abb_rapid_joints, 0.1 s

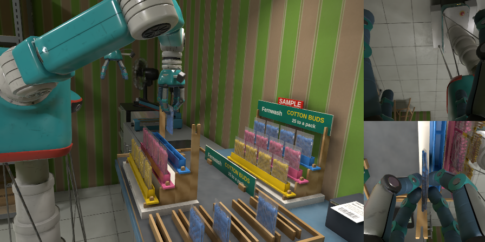R joints 108 68 -90 112 -67 83 113, 414 -226 241, 0 -1 -100, -64 77 0, 10, tips 0 -11 124, 13 0 124, 0 12 123, -12 0 123. L joints 97 80 -58 122 -59 103 18, 332 269 321, 0 0 -100, 62 -78 0, 126, tips 0 73 123, 73 0 123, 0 -73 123, -73 0 123. Torso joints 441. Base. Camera 108 -936 372, 43 88 -21, 90 -43 3
T_ROB_R: MoveAbsJ [108.3,67.8,-89.9,111.7,-67.3,83.4,113.2], vmax, fine, tool0;
T_ROB_R: g_MoveTo 9.8;
T_ROB_R: Set_thumb [0.0,-10.8,123.7];
T_ROB_R: Set_index [12.9,0.0,123.5];
T_ROB_R: Set_middle [0.0,12.5,123.3];
T_ROB_R: Set_ring [-11.8,0.0,122.8];
T_ROB_L: MoveAbsJ [96.7,80.1,-58.0,122.3,-59.1,102.6,17.6], vmax, fine, tool0;
T_ROB_L: g_MoveTo 126.1;
T_ROB_L: Set_thumb [0.0,72.7,123.1];
T_ROB_L: Set_index [72.8,0.0,123.1];
T_ROB_L: Set_middle [0.0,-72.8,123.1];
T_ROB_L: Set_ring [-72.8,0.0,123.1];
Set_torso [440.6];
Set_base [0.0,0.0,0.0];

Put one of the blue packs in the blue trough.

T_ROB_R: MoveAbsJ [110.5,62.1,-88.2,112.4,-65.4,83.0,120.1], vmax, fine, tool0;
T_ROB_R: g_MoveTo 0.0;
T_ROB_R: Set_thumb [0.0,-5.7,120.3];
T_ROB_R: Set_index [4.9,0.0,119.5];
T_ROB_R: Set_middle [1.0,5.4,120.2];
T_ROB_R: Set_ring [-6.3,0.0,119.9];
Set_base [-0.1,0.0,0.0];
